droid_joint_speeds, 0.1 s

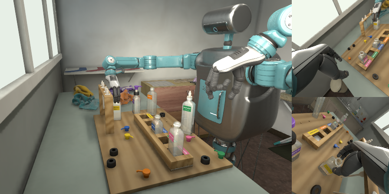R joints 91 40 -80 57 118 -82 -76, 577 -258 137, 1 0 -100, 0 100 0, 38, tips 15 20 124, 24 74 126, 7 73 125. L joints 89 91 -49 120 107 -79 20, 386 347 312, -6 -20 -98, -95 30 0, 25, tips 15 -19 124, 15 -74 125, 7 -44 74. Torso joints 298. Base. Camera 749 745 447, -32 -90 -28, -94 33 2

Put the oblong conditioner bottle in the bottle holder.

[0.00, 0.00, 0.00, 0.00, 0.00, 0.00, 0.00, 0.72, 0.000, 0.000, 0.000, 0.000, 0.000, 0.000, 0.000, 0.000, 0.000, 0.00, 0.00, 0.00, 0.00, 0.00, 0.00, 0.00, 0.74, 0.000, 0.000, 0.000, 0.000, 0.000, 0.000, 0.000, 0.000, 0.000, 0.000, 0.000, 0.000, 0.00]
